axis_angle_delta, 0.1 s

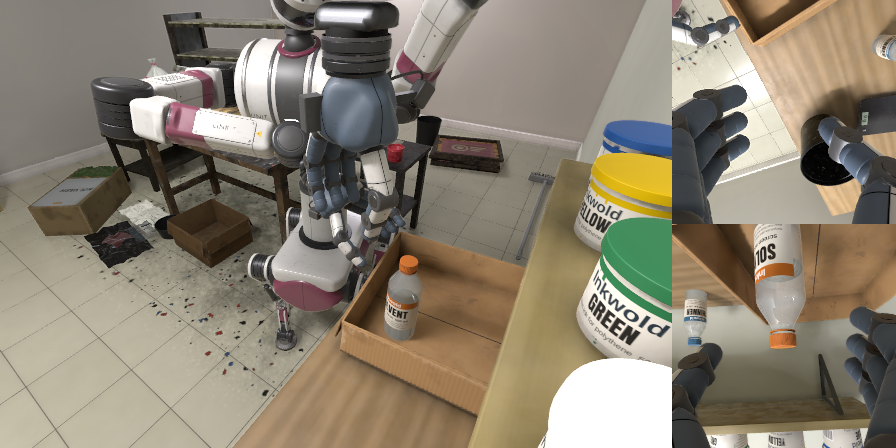R 487 261 204, 23 75 -62, -96 29 0, 102, tips 0 -61 145, 23 59 147, 0 59 147, -23 60 147. L 653 257 374, 0 0 -100, 72 70 0, 58, tips 0 38 145, 23 -37 146, 0 -38 147, -23 -36 146. Camera 965 335 579, -78 -24 -57, -29 96 -1

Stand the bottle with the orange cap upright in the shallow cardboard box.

right position: -0.2 -1.1 1.8; rotation: -0.53 0.58 0.61 0.2; gripper: 10.3; thumb: 0.0 -0.1 0.0; index: 0.0 0.0 0.0; middle: 0.0 0.0 0.0; ring: 0.0 0.1 0.0
left position: 0.0 0.0 0.0; gripper: 5.8; index: 0.0 0.0 0.0; middle: 0.0 0.0 0.0; ring: 0.0 0.0 0.0
